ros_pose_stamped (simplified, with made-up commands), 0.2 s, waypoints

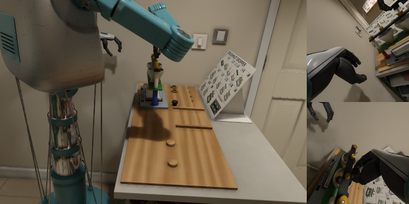R 440 -142 272, 0 0 -100, 87 50 0, 23, tips 16 27 124, 21 64 125, 4 65 125. L 438 181 213, 38 -18 -91, -82 39 -42, 39, tips 15 -20 125, 21 -73 126, 4 -74 125. Base. Camera -442 -932 532, 68 61 -41, 69 -72 7
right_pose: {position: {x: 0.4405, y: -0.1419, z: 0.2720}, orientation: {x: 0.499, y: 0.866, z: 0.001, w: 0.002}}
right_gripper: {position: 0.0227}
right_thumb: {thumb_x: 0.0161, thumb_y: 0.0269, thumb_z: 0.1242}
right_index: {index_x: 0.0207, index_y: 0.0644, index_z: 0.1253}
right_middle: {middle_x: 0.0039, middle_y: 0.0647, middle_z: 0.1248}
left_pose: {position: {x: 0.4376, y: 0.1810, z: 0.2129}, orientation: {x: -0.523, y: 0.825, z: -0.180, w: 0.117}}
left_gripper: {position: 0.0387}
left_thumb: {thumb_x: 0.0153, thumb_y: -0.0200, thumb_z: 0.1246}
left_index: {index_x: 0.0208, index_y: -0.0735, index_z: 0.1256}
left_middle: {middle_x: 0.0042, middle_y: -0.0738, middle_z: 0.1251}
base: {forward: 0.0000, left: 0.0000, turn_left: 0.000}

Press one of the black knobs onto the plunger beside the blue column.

right_pose: {position: {x: 0.4405, y: -0.1430, z: 0.2594}, orientation: {x: 0.503, y: 0.864, z: -0.002, w: 0.003}}
right_gripper: {position: 0.0081}
right_thumb: {thumb_x: 0.0182, thumb_y: 0.0512, thumb_z: 0.1163}
right_index: {index_x: 0.0199, index_y: 0.0491, index_z: 0.1203}
right_middle: {middle_x: 0.0045, middle_y: 0.0567, middle_z: 0.1218}
left_pose: {position: {x: 0.4383, y: 0.1812, z: 0.2125}, orientation: {x: -0.523, y: 0.825, z: -0.180, w: 0.117}}
left_gripper: {position: 0.0391}
left_thumb: {thumb_x: 0.0148, thumb_y: -0.0197, thumb_z: 0.1241}
left_index: {index_x: 0.0209, index_y: -0.0747, index_z: 0.1253}
left_middle: {middle_x: 0.0042, middle_y: -0.0746, middle_z: 0.1256}
base: {forward: 0.0001, left: 0.0000, turn_left: 0.000}
